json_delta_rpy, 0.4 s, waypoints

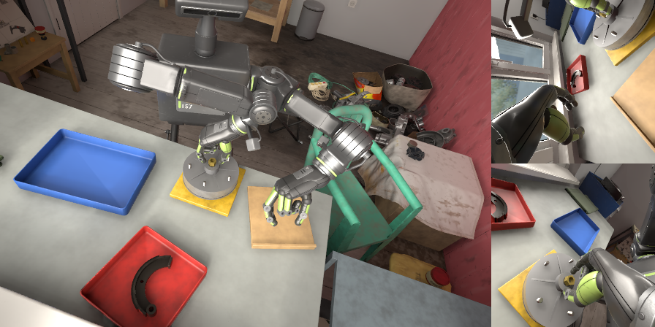R 330 44 115, 0 1 -100, -5 -100 -1, 17, tips 15 24 124, 15 70 125, 6 43 74, -10 40 66, -21 39 59. L 539 214 173, 54 -1 -84, 1 100 0, 42, tips 15 -18 125, 24 -75 125, 7 -76 125, -10 -40 66, -22 -39 60. Base. Camera 853 12 733, -64 16 -76, 4 99 16

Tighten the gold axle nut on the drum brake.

{"right": {"position": {"x": 0.8, "y": -0.1, "z": 0.7}, "rotation": {"roll": 0.5, "pitch": -0.2, "yaw": 49.8}, "thumb": {"thumb_x": -0.2, "thumb_y": 0.0, "thumb_z": 0.0}, "index": {"index_x": -0.3, "index_y": -0.1, "index_z": -0.1}, "middle": {"middle_x": -0.2, "middle_y": 0.4, "middle_z": -0.5}, "ring": {"ring_x": 0.0, "ring_y": -0.5, "ring_z": 0.0}, "little": {"little_x": -0.3, "little_y": 0.1, "little_z": -0.3}}, "left": {"position": {"x": 0.7, "y": -0.6, "z": 0.0}, "rotation": {"roll": 0.4, "pitch": -0.2, "yaw": 0.4}, "thumb": {"thumb_x": 0.0, "thumb_y": 0.4, "thumb_z": 0.0}, "index": {"index_x": 0.0, "index_y": 0.1, "index_z": 0.0}, "middle": {"middle_x": 0.0, "middle_y": -0.9, "middle_z": 0.0}, "ring": {"ring_x": 0.0, "ring_y": 0.0, "ring_z": -0.1}, "little": {"little_x": 0.1, "little_y": -0.1, "little_z": 0.0}}, "base": {"forward": 0.4, "left": 0.3, "turn_left": 0.0}}
